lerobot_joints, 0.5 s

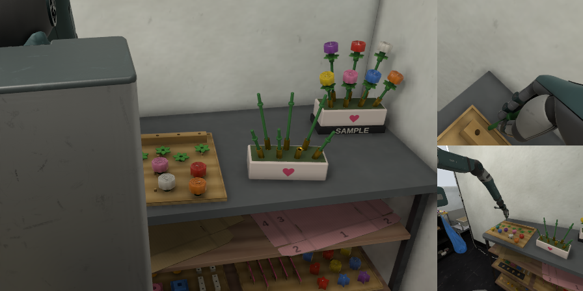R joints 2 82 65 -4 0, 739 -7 81, 0 0 -100, 100 -3 0, 0, tips 15 39 124, 24 53 126, 7 53 125. Torso joints 936. Base. Camera -433 -96 669, 83 -23 -51, -26 -97 2
{"j1.pos": 1.9, "j2.pos": 82.4, "j3.pos": 64.8, "j4.pos": -4.2, "j5.pos": 0.1, "grip.pos": 0, "thumb_x.pos": 15.1, "thumb_y.pos": 38.6, "thumb_z.pos": 124.2, "index_x.pos": 24.2, "index_y.pos": 53.1, "index_z.pos": 126.0, "middle_x.pos": 6.5, "middle_y.pos": 53.0, "middle_z.pos": 125.5, "t1.pos": 935.8, "forward.pos": 0.0, "left.pos": 0.0, "turn_left.pos": 0.0}

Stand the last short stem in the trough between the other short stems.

{"j1.pos": 8.0, "j2.pos": 70.1, "j3.pos": 82.8, "j4.pos": -10.3, "j5.pos": 1.5, "grip.pos": 0, "thumb_x.pos": 15.1, "thumb_y.pos": 41.5, "thumb_z.pos": 123.4, "index_x.pos": 23.7, "index_y.pos": 51.4, "index_z.pos": 125.5, "middle_x.pos": 6.4, "middle_y.pos": 51.6, "middle_z.pos": 124.9, "t1.pos": 935.8, "forward.pos": 0.0, "left.pos": 0.0, "turn_left.pos": 0.0}
